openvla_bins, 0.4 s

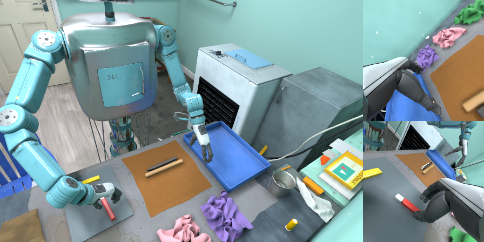R -283 309 783, -9 76 64, 78 -34 52, 36, tips 15 22 124, 21 72 125, 4 72 125. L 77 139 921, -9 77 64, -53 -58 62, 96, tips 15 12 123, 21 -106 124, 4 -106 125. Base. Camera 814, 9 -77 -64

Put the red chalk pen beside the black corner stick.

127 132 131 128 128 128 95 128 128 128 128 128 128 128 128 128 128 128 128 128 128 128 255 128 128 128 128 128 128 128 128 128 128 128 128
